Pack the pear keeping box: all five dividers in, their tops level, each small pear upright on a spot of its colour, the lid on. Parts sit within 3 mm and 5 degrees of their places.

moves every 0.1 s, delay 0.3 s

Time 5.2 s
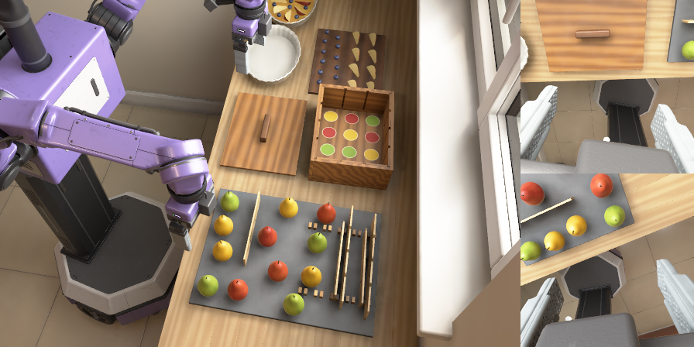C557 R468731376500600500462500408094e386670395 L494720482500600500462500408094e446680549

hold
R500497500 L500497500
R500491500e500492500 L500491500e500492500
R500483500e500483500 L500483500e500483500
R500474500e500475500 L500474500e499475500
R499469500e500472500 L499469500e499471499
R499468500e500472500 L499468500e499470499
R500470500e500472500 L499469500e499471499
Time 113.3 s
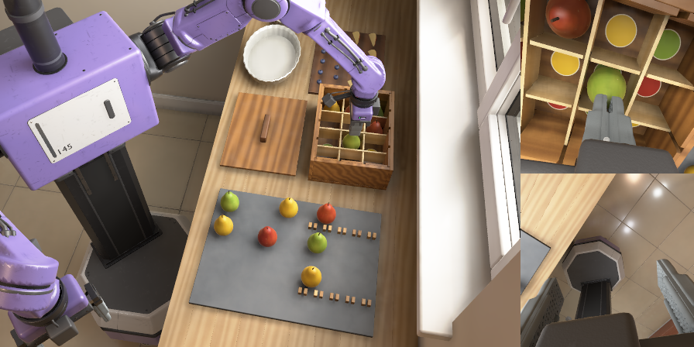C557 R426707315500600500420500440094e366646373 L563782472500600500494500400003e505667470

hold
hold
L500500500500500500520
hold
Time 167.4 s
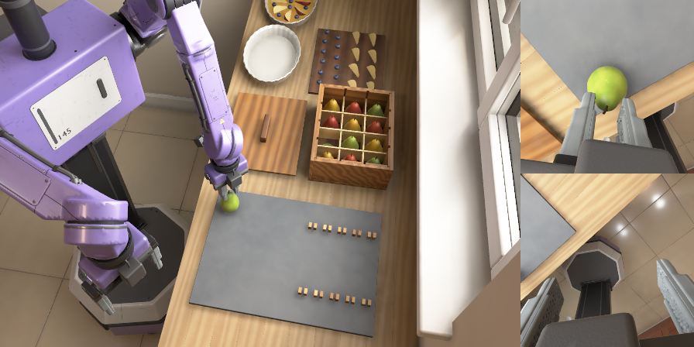C557 R446707335500600500434500424094e375646379 L479784427500600500418500443025e459655459

hold
hold
hold
hold
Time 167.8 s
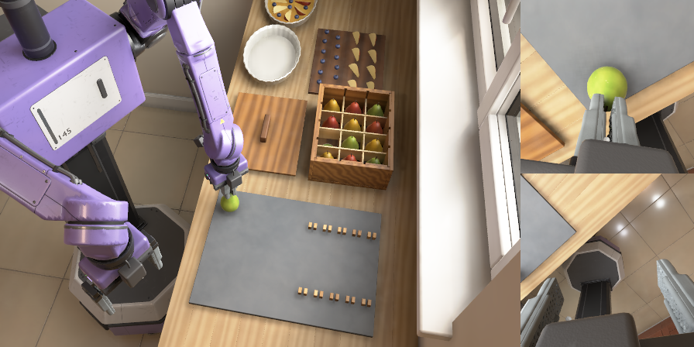C557 R446707335500600500434500424094e375646379 L479784427500600500418500443009e459655459

L500500500500500500497
hold
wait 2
L500496500
L500489500
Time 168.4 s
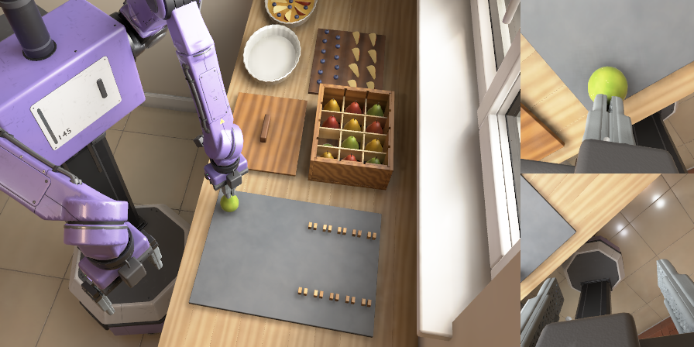C557 R446707335500600500434500424094e375646379 L479784427500600500418500443003e459655459

L500476500
L500462500
L500447500
L500436501
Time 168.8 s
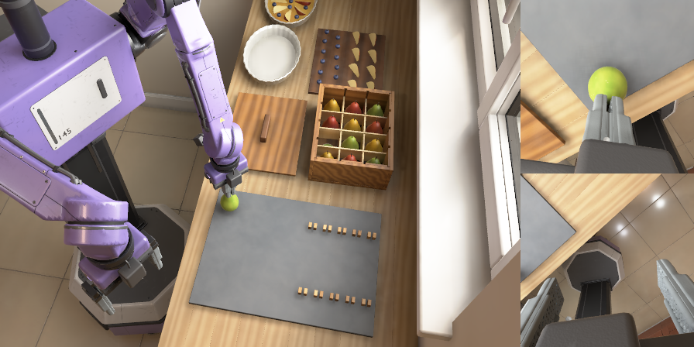C557 R446707335500600500434500424094e375646379 L479781427500600500418500443003e457653461

L509438507500497500500
L525450518500493500500
L544467530500487500500
L559483540500481501500
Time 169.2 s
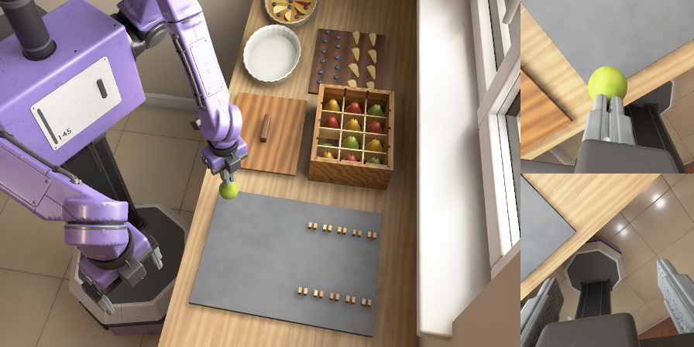C557 R446707335500600500434500424094e375646379 L480763428500600500418500443003e450643473

L568494546500478500500
L572500550501477500500
L572502551501477500500
L573502551501477500500
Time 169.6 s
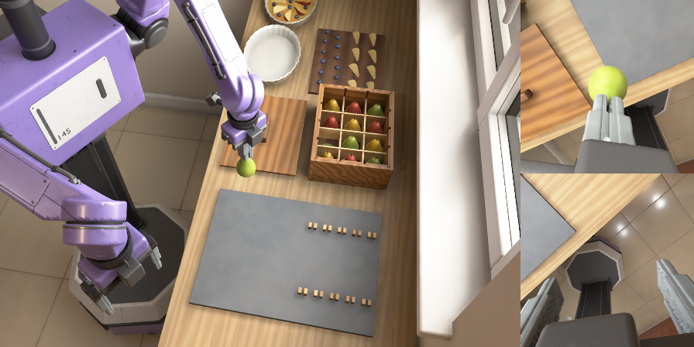C557 R446707335500600500434500424094e375646379 L496754439500600499430499429003e454641482

L571503551501475499500
L570504549501472499500
L566507546501474499500
L562510543500480499500
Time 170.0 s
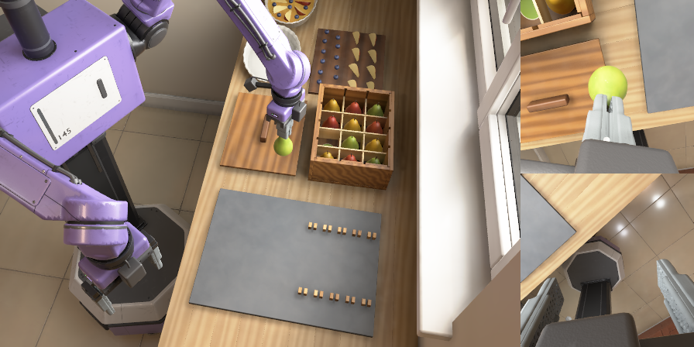C557 R446707335500600500434500424094e375646379 L517754453499600499448499414003e462644486

L552512537500487499500
L540513529500491499500
L526510519501494499500
L514506510
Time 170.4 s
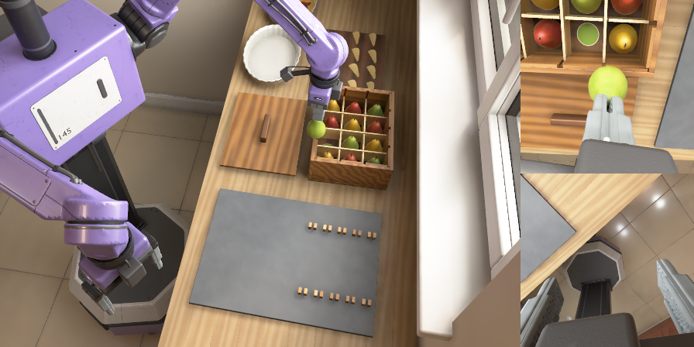C557 R446707335500600500434500424094e375646379 L538757468499600499473499404003e473651489

hold
hold
hold
hold
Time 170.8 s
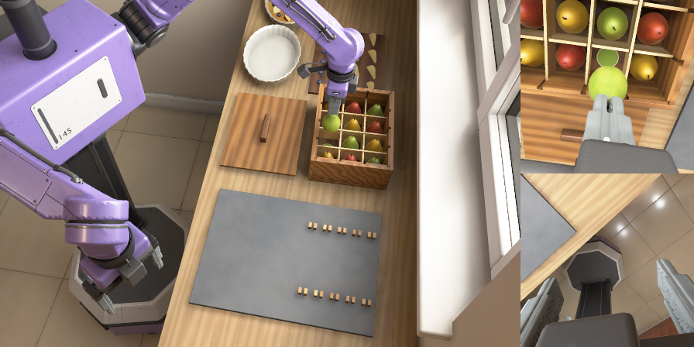C557 R446707335500600500434500424094e375646379 L547760475500600500480500402003e480657491

L500508500
L500516500
L499525500
L499531500
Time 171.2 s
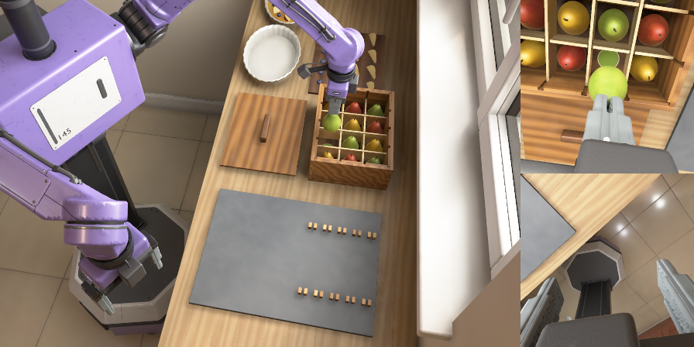C557 R446707335500600500434500424094e375646379 L547760475500600500480500402003e481657491

L500536500
L500539500
L500538500
L499535500
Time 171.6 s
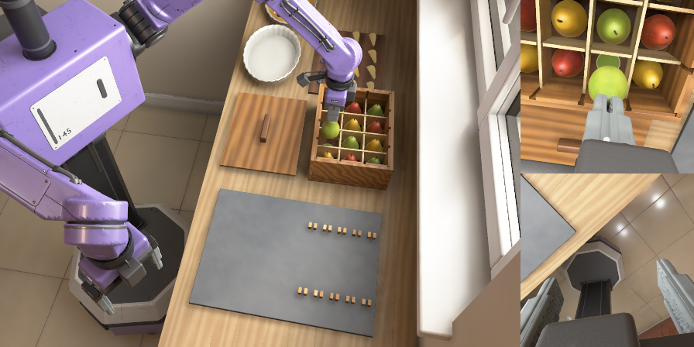C557 R446707335500600500434500424094e375646379 L547768475500600500480500402003e483660490

L499528500
L499520500
L500511500
hold
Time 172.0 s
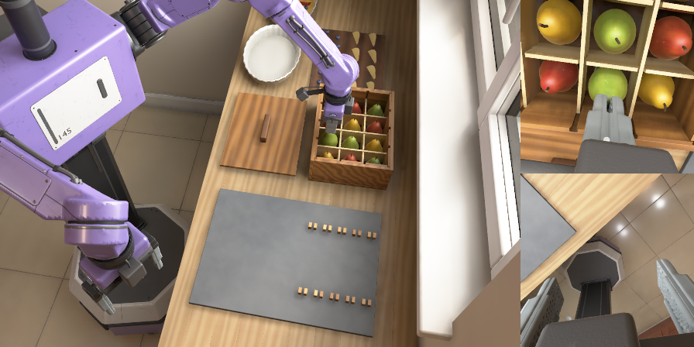C557 R446707335500600500434500424094e375646379 L547782475500600500480500402003e489668488

L499502500
hold
hold
hold
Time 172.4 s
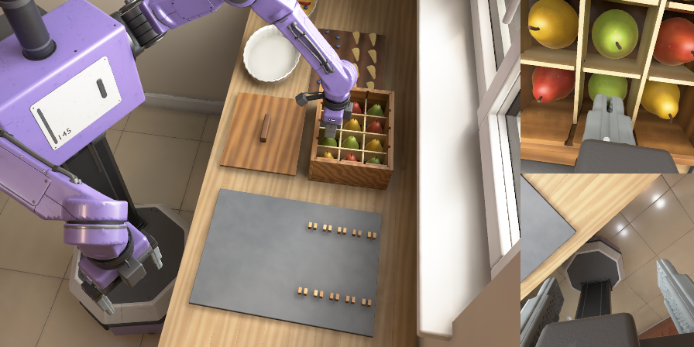C557 R446707335500600500434500424094e375646379 L547785475500600500480500402003e490669487

L499502501500500500521
hold
hold
L500500500
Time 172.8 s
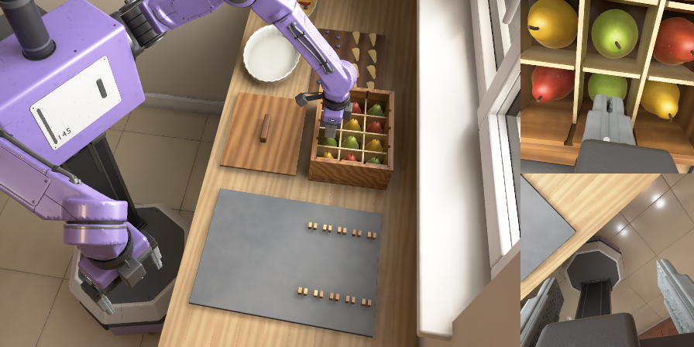C557 R446707335500600500434500424094e375646379 L547785475500600500480500402018e490669487

L500492500
L500480500
L496469500500499500500
L487464499500498500500
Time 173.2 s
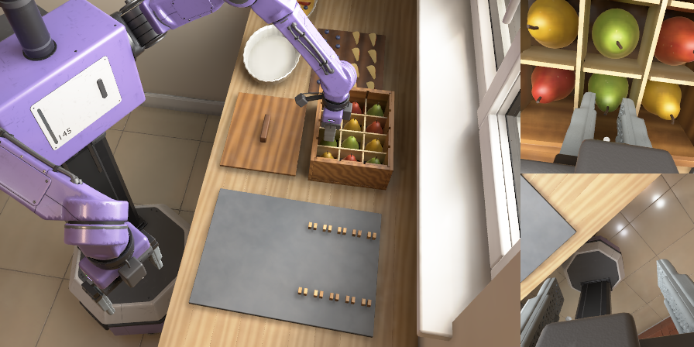C557 R446707335500600500434500424094e375646379 L547785475500600500480500402024e490669487

L480469499500491501500
L477479500500481501500
L476489500500472501500
L476495500500468500500
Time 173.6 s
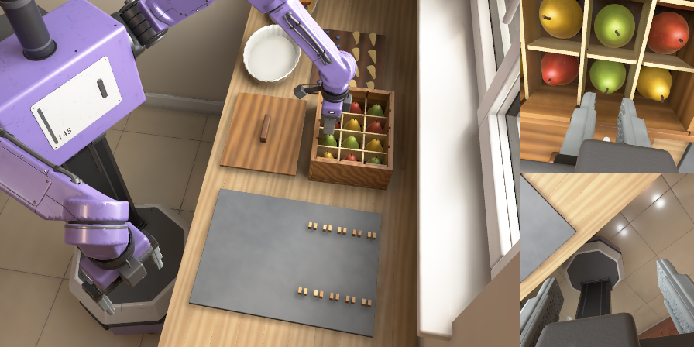C557 R446707335500600500434500424094e375646379 L545776475501600500481500402024e487664488

L474498499500466500500
L471499500500466500500
L469500500500466500500
L469500500500466500500
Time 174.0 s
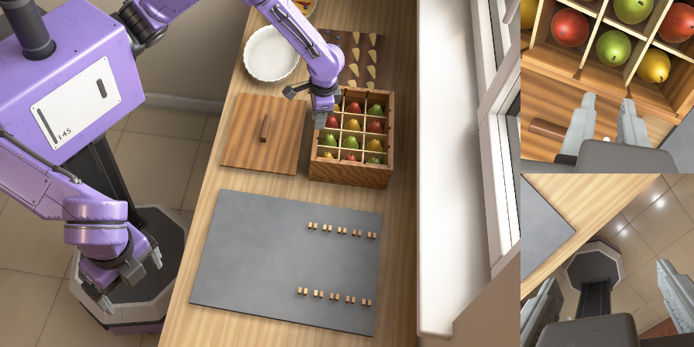C557 R446707335500600500434500424094e375646379 L536772474500600500516500401024e478656484

L471501500500466501500
L474502499500466501500
L474503499500466501500
L472503499500466500500
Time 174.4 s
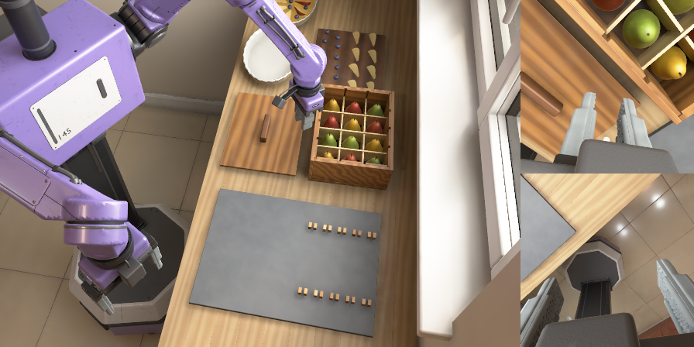C557 R446707335500600500434500424094e375646379 L527772474501600500549500413024e473653480

L467503500500467500500
L461504500500468500500
L462505500500472500500
L470505500500478500500
